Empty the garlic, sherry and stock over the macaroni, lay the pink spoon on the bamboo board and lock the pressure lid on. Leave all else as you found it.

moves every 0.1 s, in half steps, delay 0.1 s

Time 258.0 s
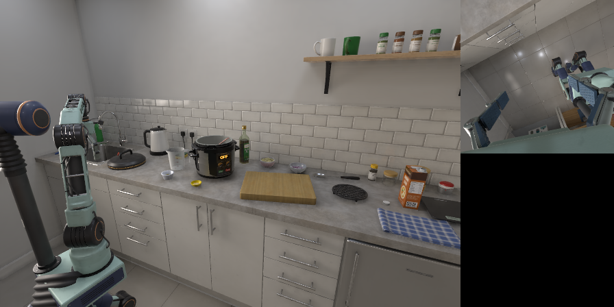C519 R321599531500600501581501441138e356553453

hold
R500498500
R500490500e500490500
R500478500e500478500
R500470500e500466500
R500462500e500460500
R500452500e500458502
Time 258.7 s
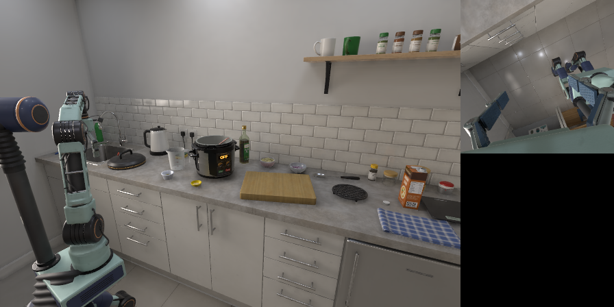C519 R321592531500600501581501441138e356547453

R500448500e500460502
R500452500e500460502
R500456500e500460500
R500462500e500460500
R500462500e500460500
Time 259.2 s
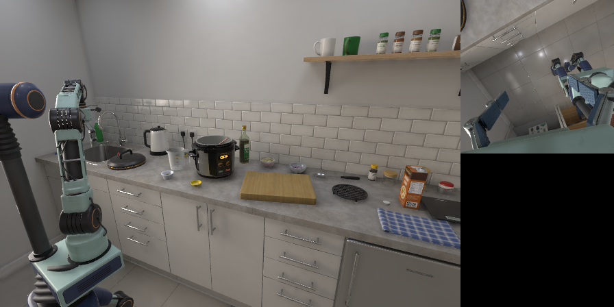C519 R321579531500600501581501441138e356536454

R500458500e500460500
R500460500e500460500
R500464500e500460500
R500462500e500460500
R500460500e500460500
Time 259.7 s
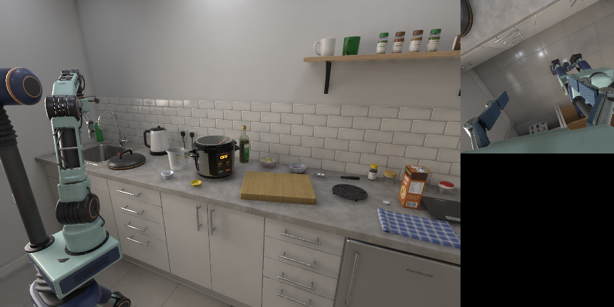C519 R321569531500600501581501441138e356525454

R500458500e500460500
R500462500e500458500
R500462500e500458500
R500458500e500460500
R500458500e500460500
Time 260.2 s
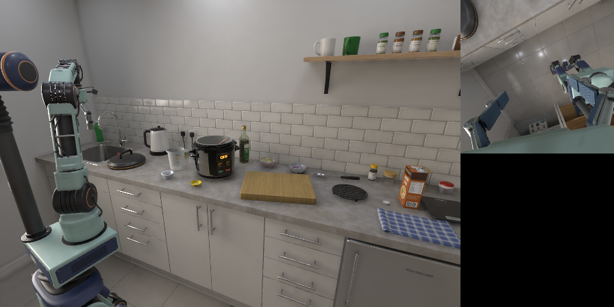C519 R321558531500600501581501441138e356514454

R500462500e500460500
R500460500e500460500
R500460500e500460500
R500462500e500460500
R500468500e500460498
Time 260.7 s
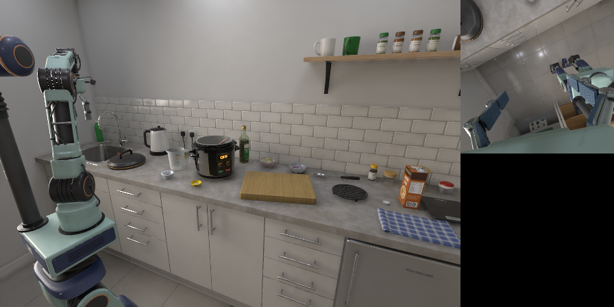C519 R321546531500600501581501441138e356503454

R500476500e501462496
R500486500e501476496
hold
hold
R525486500504496501500
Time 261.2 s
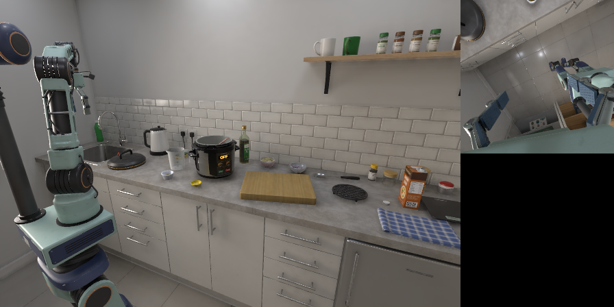C519 R321543531500600501581501441138e356498453

R552474498508492502500
R581464491512490503500
R598456487516488502500
R603452482518486500500
R603450476519486499500
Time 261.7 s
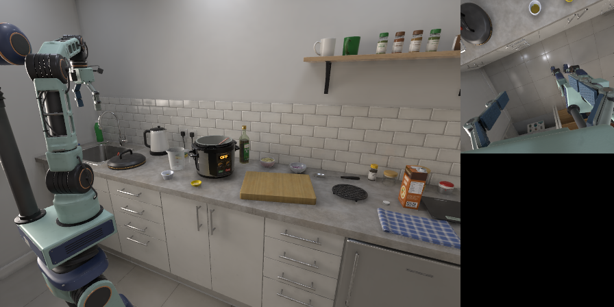C519 R343533528497599513587509451138e359496438

R600450469518486494500
R600450463519486490500
R595448456518486486500
R591448450516486483500
R586446445517486482500
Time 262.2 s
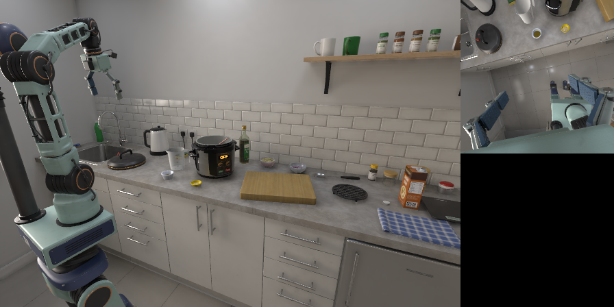C519 R367521518502596529593509464138e358497420

R581446438515488479500
R577444430514488475500e500514440
R569444430513488472500
R552452439508490475500
R536464453505494481500
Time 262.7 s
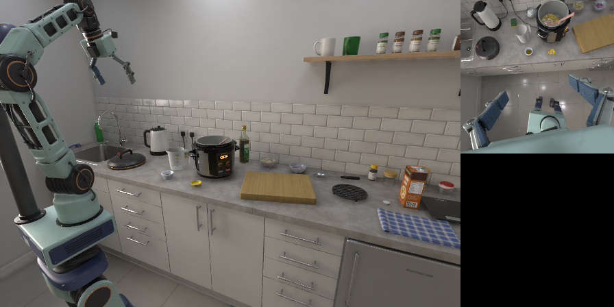C519 R387506501516589543597494476138e357501405

R518482476503498488500
R506494493
hold
hold
hold
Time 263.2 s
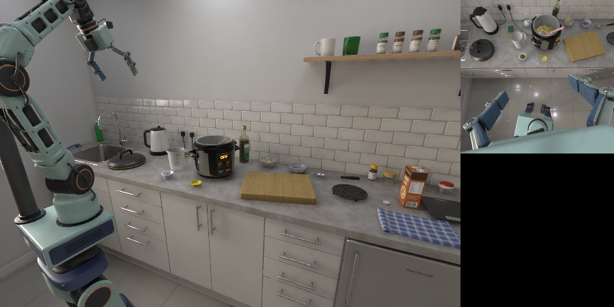C519 R391502496522586545597487478138e357501402

hold
B501499500
B503496500
B506491500
B509486500
B512482500
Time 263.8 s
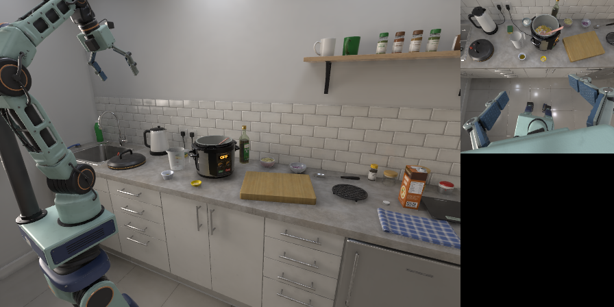C519 R394502496522586545597487478138e361501402

B515478500
B518474500
B520471500
B522468500
B523466500
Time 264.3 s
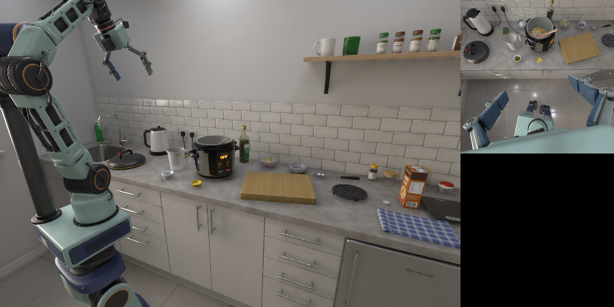C519 R410502495522586545597487478138e379501402

B524465500
B524464500
B525463501
B525463501
B525463500
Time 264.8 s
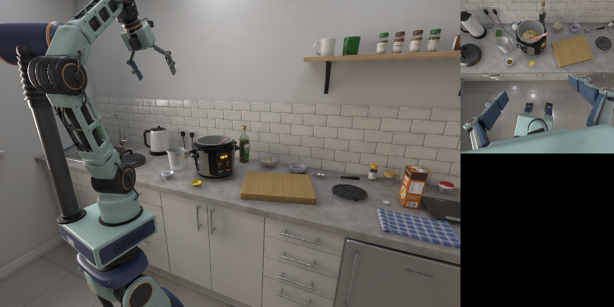C519 R436502495522586545597487478138e403501401

B524464500
B523467500
B521469500
B519472500
B517475500
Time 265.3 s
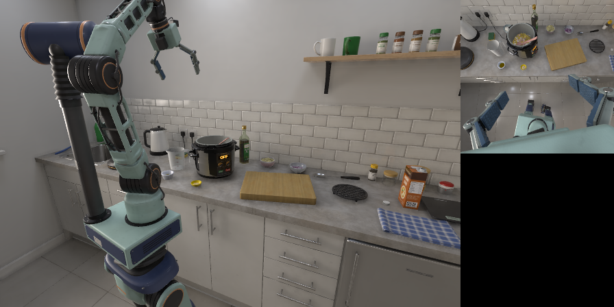C519 R458502494522587545597487478138e424501401

B514479500
B512483500
B509488500
B505492500
hold
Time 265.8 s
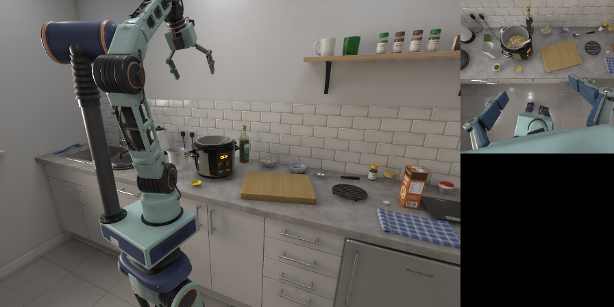C519 R469502494522587545597487478138e435501401

hold
hold
hold
hold
hold
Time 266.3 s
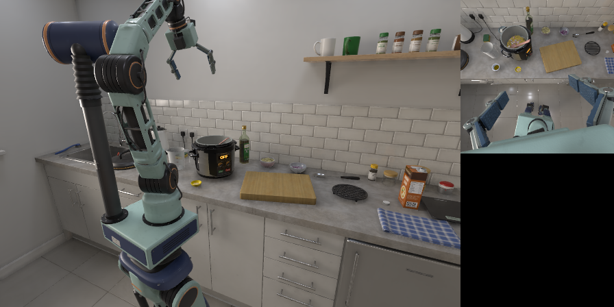C519 R468502494522586545597487478138e435501400

hold
R501524515502500500500
R501552529504498501500
R500580541504496499500
R497600547506496500495
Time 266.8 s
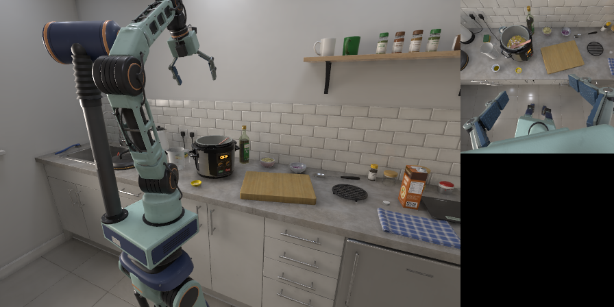C519 R468516501521585548597488479138e434503397

R494610550508496502500
R492608549508496502490
R491610551508496502500
R489610553510496500494
R489610553510494500500
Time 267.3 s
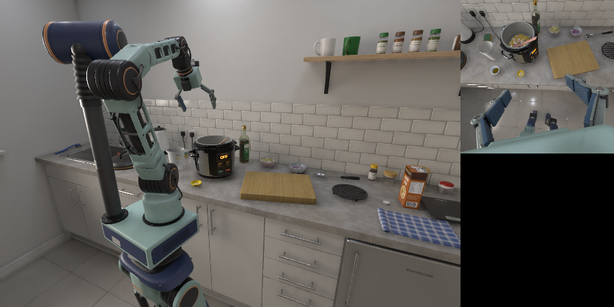C519 R467543514519582553598490482122e433505393

R487608552508494502494
R485608554508496502500
R483608553508496502494
R481608553508496502500
R481608553507496504495
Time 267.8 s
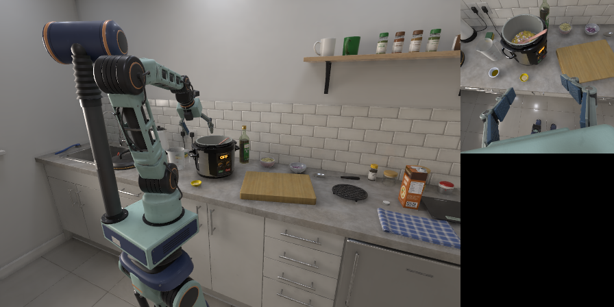C519 R463572529515579559599492485111e435501403

R479608552509494504500
R479606552510494502500
R476604554508496502500
R475604560507496504500
R477596558507496504500
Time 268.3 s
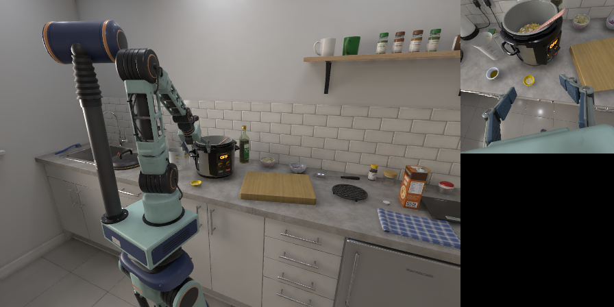C519 R457601544510575565599496489106e439496429

R479588552508496502500
R472590547508496502500e491516628
R464600545507494504500e480528637
R466596537505494503500
R475578525505496503500
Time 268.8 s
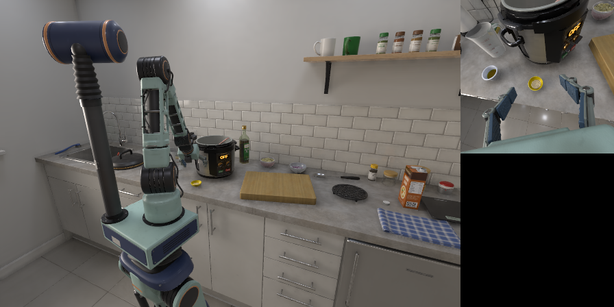C519 R449627556506572569600499493106e437501463

R485548513
R493520504
hold
hold
R500504502
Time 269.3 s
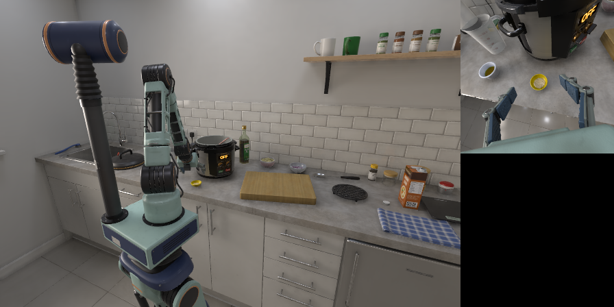C519 R447633558504571570600500494106e435504471

R500514508502500500500
R500528516
R502544525504500499500
R502554532506500500500
R501558531506500500500
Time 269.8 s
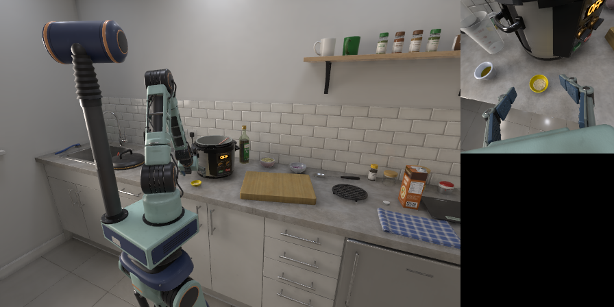C519 R447642563504569573600500494106e434511483

R501556531506500500500
R500548525
R501534519504500501500
R501518511
hold
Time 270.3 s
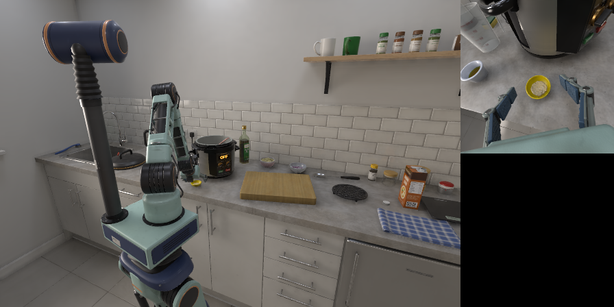C519 R448653569504566575600500494106e434522496

hold
hold
R500504502
R499510504
R500516506
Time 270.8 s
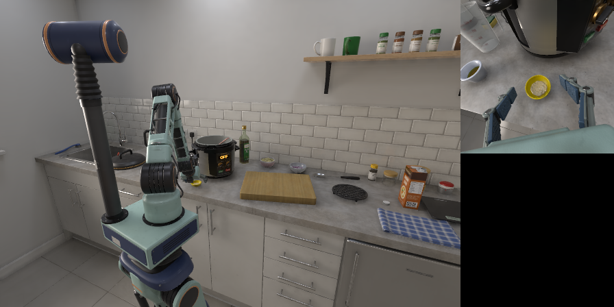C519 R448654570504566575600500494106e434523497

R500518506
R500516506e488516514
R501512504e489512510
R499506504e497506505
Re500502502
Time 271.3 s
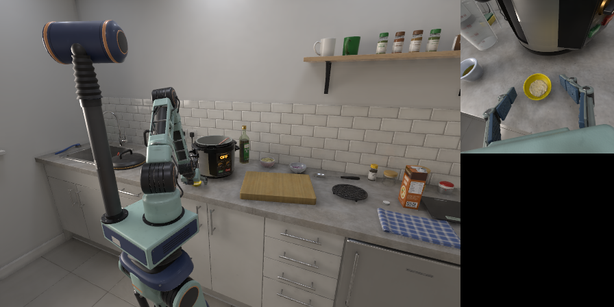C519 R448658571504566575600500494106e432526500

hold
R500500500500500500460
R500500500500500500460
R500500500500500500460
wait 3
R500500500500500500460
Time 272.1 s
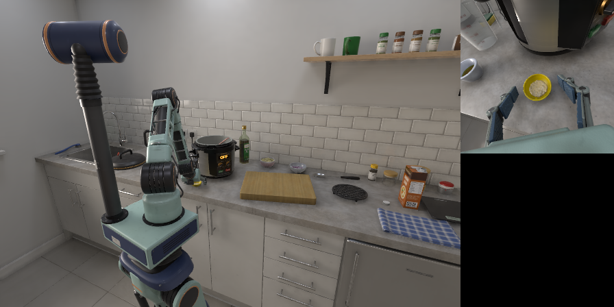C519 R448658571504566575600500494079e432526500

R500500500500500500469
hold
hold
R500498500
R500490500500500500493
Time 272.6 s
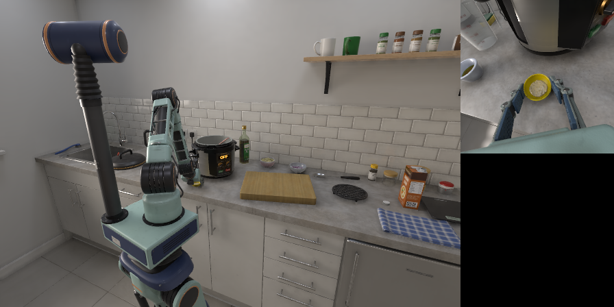C519 R448658571504566575600500494061e432526500

R500480500500500500504
R500462500
R500450500
R500440500
R500438500
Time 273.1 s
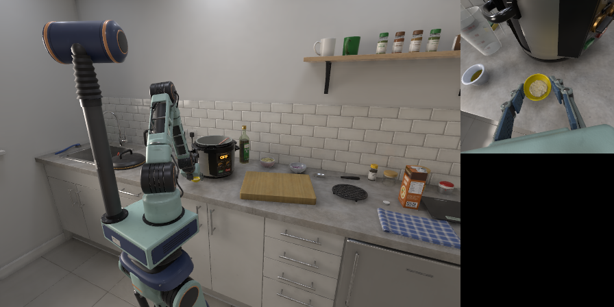C519 R448647571504566575600500494061e433518492

R500446500
R500460500
R500480500
hold
R500500500
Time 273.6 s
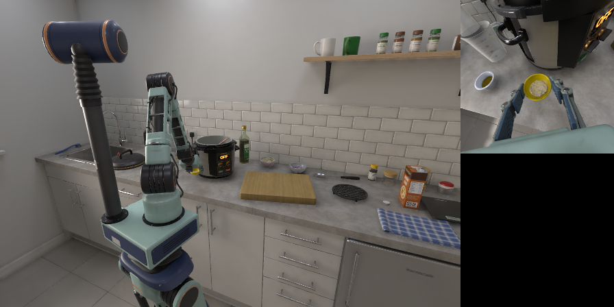C519 R448638571504566575600500494061e434511484

hold
R500496500
R500474500
R502446500
R502416500
R501396502
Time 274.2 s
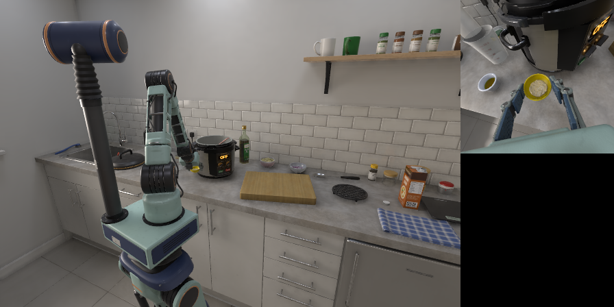C519 R448627571504566575600500494061e436505474

R503386503500502500500
R505388503
R505410505
R507430506
R506440508500502500500
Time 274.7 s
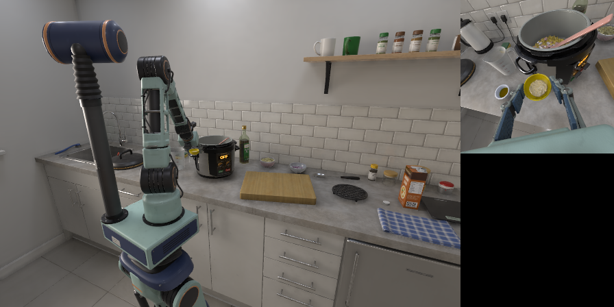C519 R449602572505566575600500493061e439498452

R508444508502504500500
R508454510501504504500e514496479
R507460512500506506500e516498485
R509462515500506506500
R507462514500506506500
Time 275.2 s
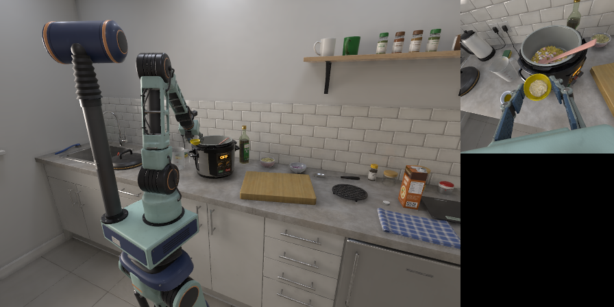C519 R451588574507566575599503489061e442497447

R506462518502508509500
R515454539504518517500
R522450561503528528500
R526456585502532532500
R531466598505530530500
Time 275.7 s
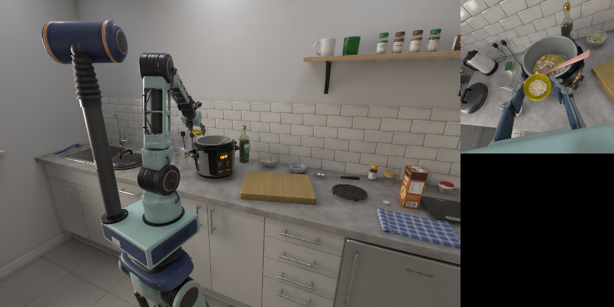C519 R456575587508566574593523470061e445498453

R530478604505528528500
R531486609506526526500
R530492611504526524500
R530498611505524522500
R530504611507524522500
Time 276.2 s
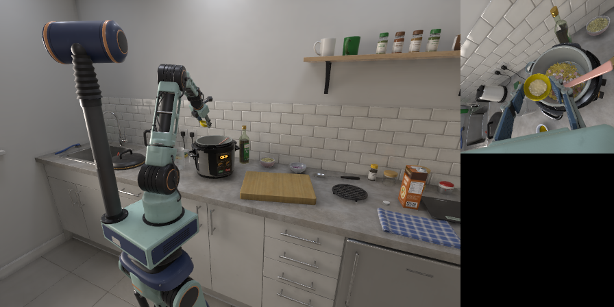C519 R464572614510567574576543451061e450509479

R530510604506524524500
R523514584507522520500
R516514560506518516500
R507506529
hold
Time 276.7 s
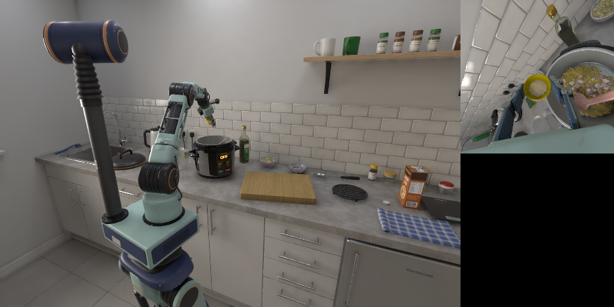C519 R470575636512566574556557440061e451524497

R500498500502500500500
hold
hold
hold
R504500499502508509500
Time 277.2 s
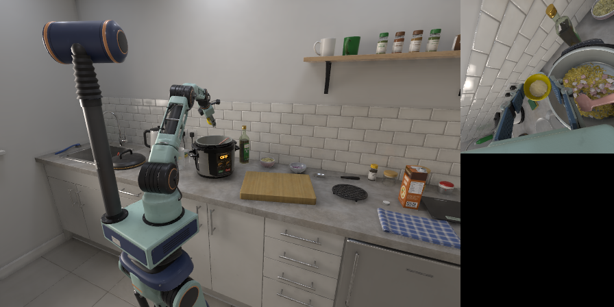C519 R470575636512565575556558441061e451524497

R508500500506516518500
R512502501508522525500
R516502502511528532500
R516502502512530534500
R516502500512530534500
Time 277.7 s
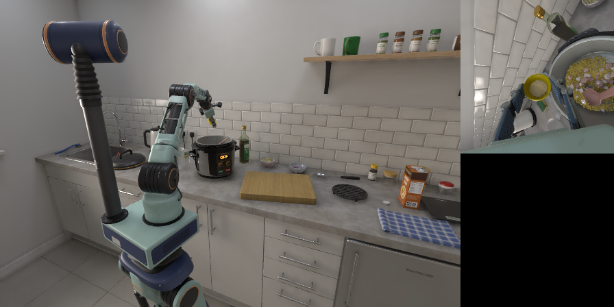C519 R473575636512563577530572437061e451523496

R515504498512530534500
R515502498514528534500
R514502495518528535500
R516504494519526533500
R512508493520524534500
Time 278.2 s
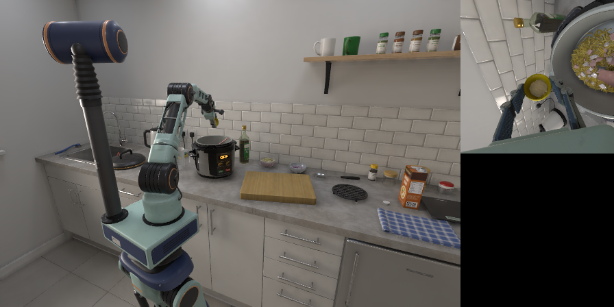C519 R477576635514554583484584448061e450520493

R513508491522524534500
R511508488522524534500
R509506488524522535500
R509506490525518533500
R509508488525516531500
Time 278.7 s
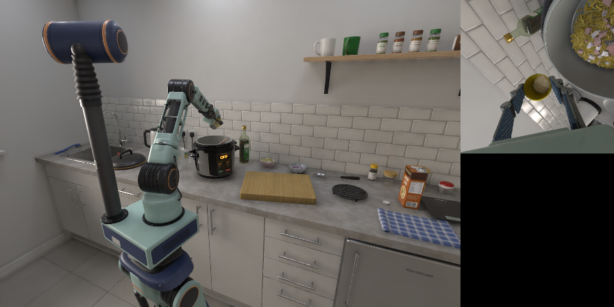C519 R480578633516541590451582472061e456517489

R507510487527516533500
R505510487530516536500
R505508487530514536500e555518495
R505508487530510536500e552522498
R501508488531508534500
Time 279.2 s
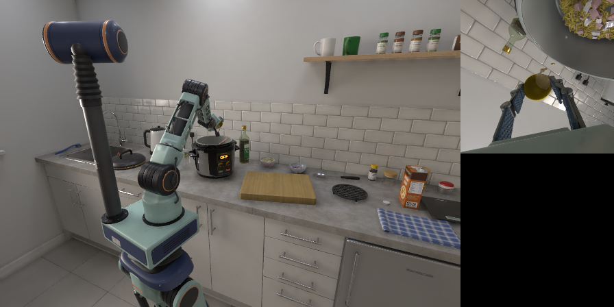C519 R482580629520520596422562503061e470521487

R501510488531508534500
R500510490532506537500
R498508491532502537500
R498506491528500530500
R498504493521500522500
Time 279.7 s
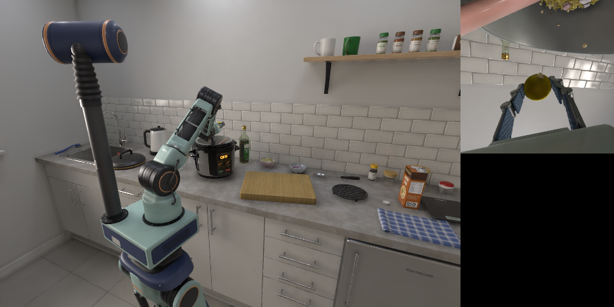C519 R482582626521499598407530521061e483531489

R499504498511500513500
hold
hold
hold
hold
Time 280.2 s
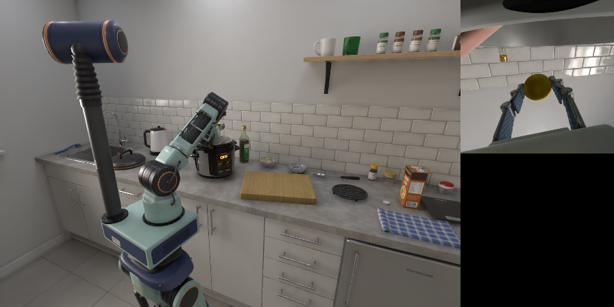C519 R482583625521495598405524522061e485533490

hold
R501498502490500489500
R500494506479500476500
R500492510468498463500
R501492515460494455500
